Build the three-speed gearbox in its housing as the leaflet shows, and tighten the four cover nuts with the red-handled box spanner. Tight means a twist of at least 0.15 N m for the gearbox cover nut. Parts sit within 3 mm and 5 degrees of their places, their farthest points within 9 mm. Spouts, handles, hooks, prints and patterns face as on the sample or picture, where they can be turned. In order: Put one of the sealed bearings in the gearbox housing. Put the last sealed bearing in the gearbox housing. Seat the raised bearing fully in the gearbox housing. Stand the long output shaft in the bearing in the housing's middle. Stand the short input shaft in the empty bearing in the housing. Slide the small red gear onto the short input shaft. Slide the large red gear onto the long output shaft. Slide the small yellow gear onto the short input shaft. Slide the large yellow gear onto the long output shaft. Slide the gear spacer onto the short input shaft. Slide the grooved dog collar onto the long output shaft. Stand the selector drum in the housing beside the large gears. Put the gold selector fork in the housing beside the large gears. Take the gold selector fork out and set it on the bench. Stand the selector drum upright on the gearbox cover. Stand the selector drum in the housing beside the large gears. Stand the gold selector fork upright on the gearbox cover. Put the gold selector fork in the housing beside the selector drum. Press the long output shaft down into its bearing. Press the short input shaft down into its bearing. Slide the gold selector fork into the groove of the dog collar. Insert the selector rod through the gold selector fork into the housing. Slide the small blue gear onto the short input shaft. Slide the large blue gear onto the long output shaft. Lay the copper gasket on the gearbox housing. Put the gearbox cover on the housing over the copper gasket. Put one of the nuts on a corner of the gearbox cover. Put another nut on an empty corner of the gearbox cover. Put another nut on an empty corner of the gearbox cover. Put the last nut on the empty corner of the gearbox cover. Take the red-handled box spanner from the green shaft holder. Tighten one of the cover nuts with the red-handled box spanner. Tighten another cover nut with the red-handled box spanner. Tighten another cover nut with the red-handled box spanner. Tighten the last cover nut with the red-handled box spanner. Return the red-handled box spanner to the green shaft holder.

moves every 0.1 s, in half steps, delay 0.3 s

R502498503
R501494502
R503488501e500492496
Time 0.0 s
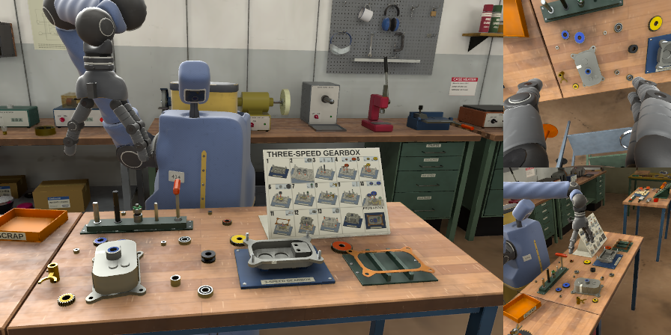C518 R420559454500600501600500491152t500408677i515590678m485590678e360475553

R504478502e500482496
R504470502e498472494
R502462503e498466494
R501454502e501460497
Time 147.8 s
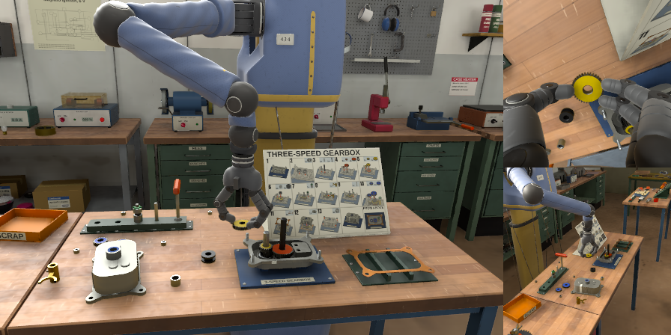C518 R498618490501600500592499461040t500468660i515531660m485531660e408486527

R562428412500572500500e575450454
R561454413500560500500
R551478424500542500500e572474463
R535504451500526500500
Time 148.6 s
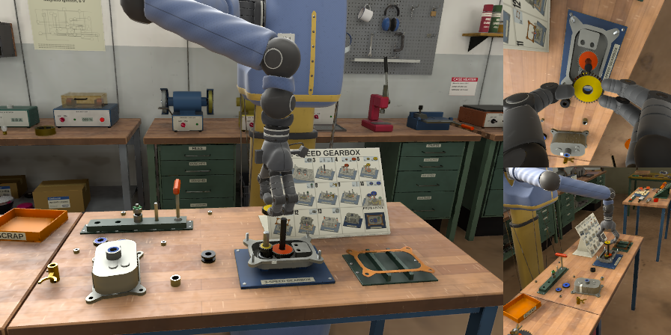C518 R518596460500600501531501405040t500468660i515531660m485531660e431471514

hold
hold
hold
hold
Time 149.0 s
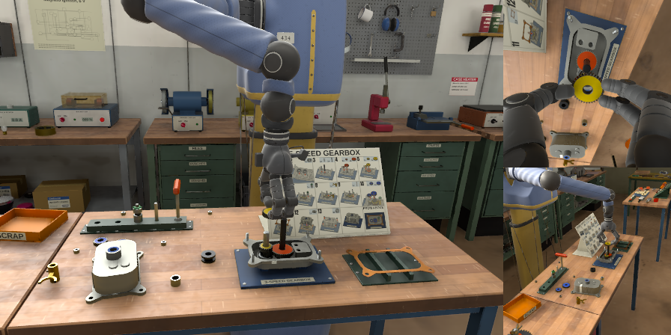C518 R518597460501600500531500405040t500468660i515531660m485531660e432470513

R500496504
hold
R509496506
R522498512
R531500515
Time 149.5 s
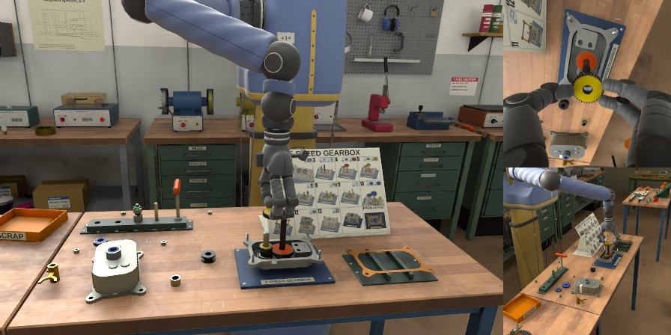C518 R518597460501600500531500405040t500468660i515531660m485531660e431470513

R531502515
R525502513
R514502507
R506504506
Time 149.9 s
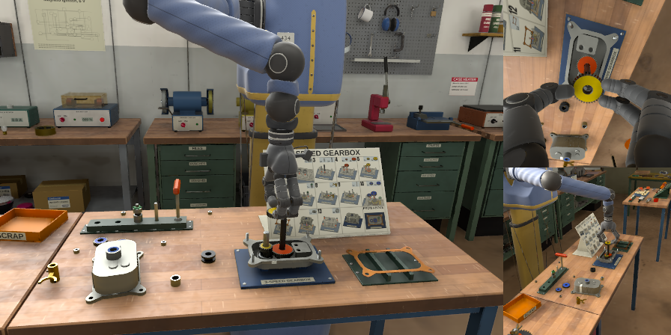C518 R522598462501600500531500405040t500468660i515531660m485531660e433471512

R502506503
R501506502
R501506502
R502506503
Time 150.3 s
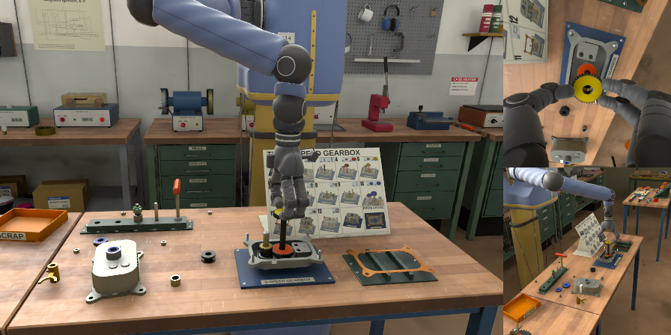C518 R525599464501600500531500405040t500468660i515531660m485531660e435472512

hold
hold
hold
R501520502501500502500
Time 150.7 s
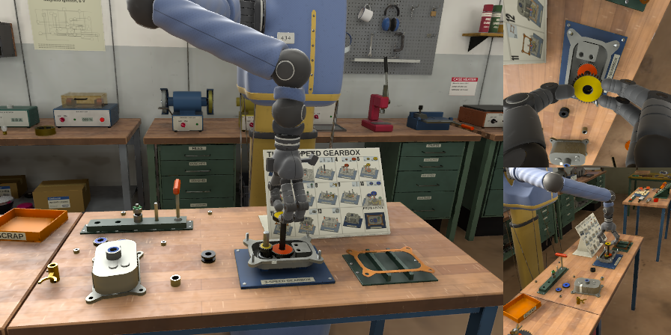C518 R525601464501600500531500405040t500468660i515531660m485531660e436474512

R501546502e519530493
R503558501e518532495
R503552501
R501550502
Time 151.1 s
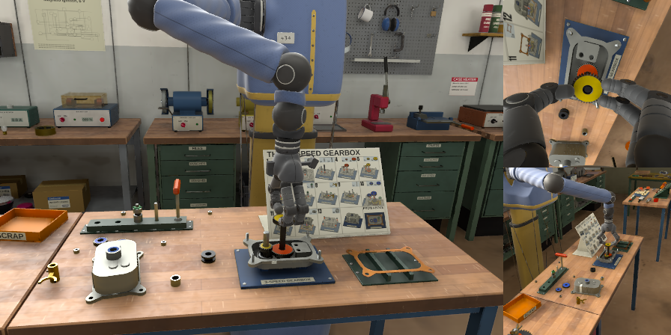C518 R525605464500600501531501405040t500468660i515531660m485531660e436475511

R499556506
R501536502
R501516502
R502502503
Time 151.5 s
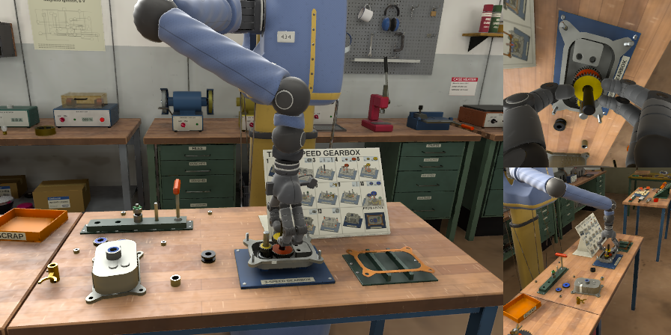C518 R525618463500600501531501405040t500468660i515531660m485531660e440482511

hold
hold
R501498502t500512495i500490496m500491497
Rt500504498i500497499m500497499
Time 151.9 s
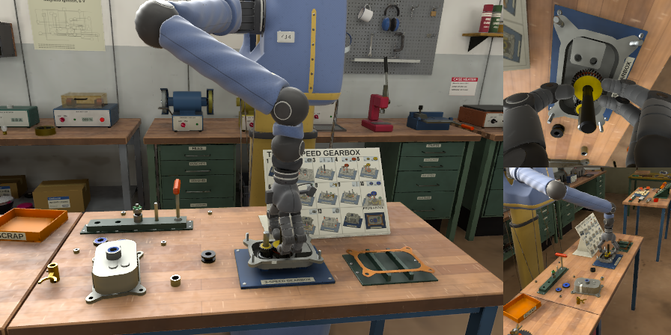C518 R525622463500600501531501405040t500468660i515531660m485531660e440486511

Rt500499500i500501500m500501500
Rt500498500i500502500m500502500
Rt500497500i500503500m500503500
Ri500502500
hold
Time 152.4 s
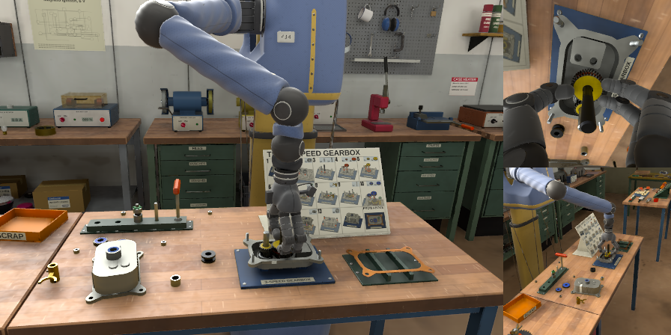C518 R525622463500600501531501405041t500468660i515531660m485531660e440486511

hold
Rt500500499
hold
R502494503
R502482503
R502466503
R502434503
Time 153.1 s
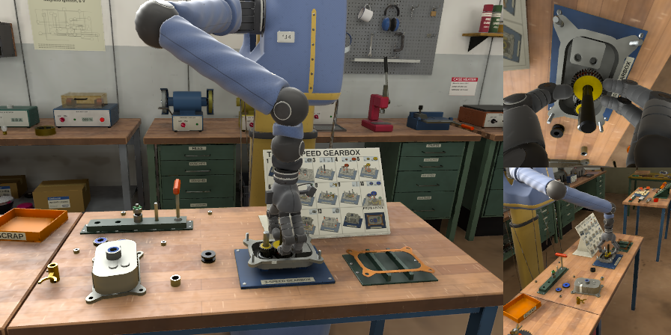C518 R525622463500600501531501405046t500465659i515534660m485534661e440486511

R503408501e488446500
R500402500500496500500
R489420498500490500500
R458468487501474502500
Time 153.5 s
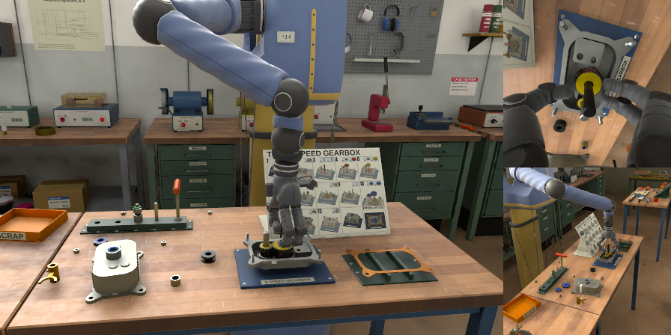C518 R525615464500600500531500405046t500465659i515534660m485534661e438482511

R428512473501454502500e474486507
R410538468501436502500e475480509
R406538465500424500500e474484512
R410536468500420500500e473492510
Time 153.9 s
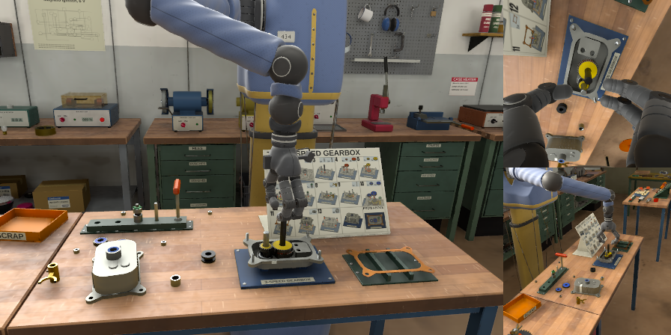C518 R521600462500600500540500408046t500465659i515534660m485534661e433472513

R411532469500418500500e478496510
R410528468498418501500e484492508
R411530469498418501500e487494506
R405530466498416501500e489494505
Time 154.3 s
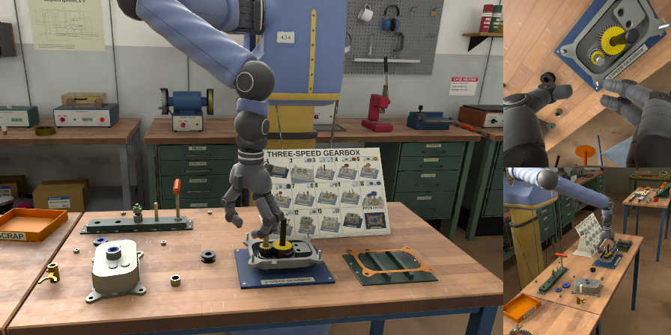C518 R501609454500600501581501442046t500465659i515534660m485534661e427468515

R398534464500416500500e494498502
R399542465500424500500e496518500
R413546468498444501500
R435546477498466501500e487566506
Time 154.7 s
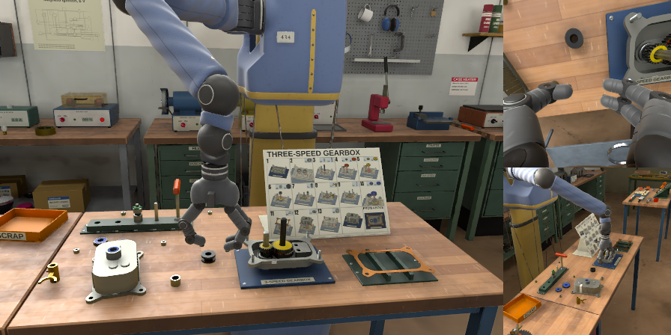C518 R480616447500600500600500500046t500465659i515534660m485534661e424465517

R467536490498484501500e487566509
R488520500e493546504
R504502502
R505500504
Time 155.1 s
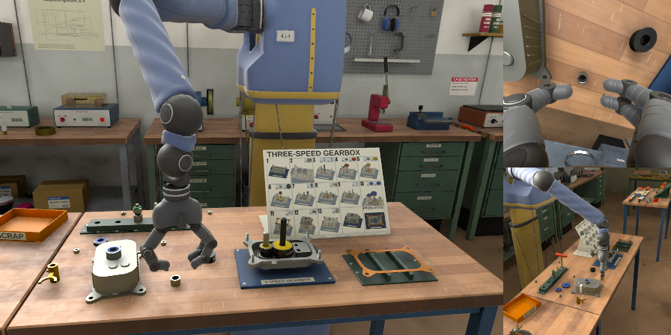C518 R462626439500600501591499542046t500465659i515534660m485534661e422471518

R504498502498500501500
hold
R501496502
hold
